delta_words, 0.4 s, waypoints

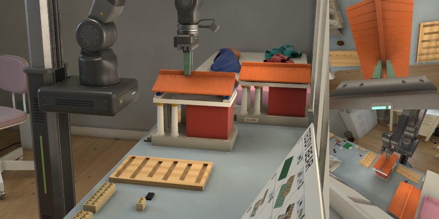R 74 283 1505, 0 100 0, -27 0 -96, 11. Base. Camera 521, 0 27 96, 100 1 0

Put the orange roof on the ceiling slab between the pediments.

R down 11 tipaway 0 close 11 B500500500
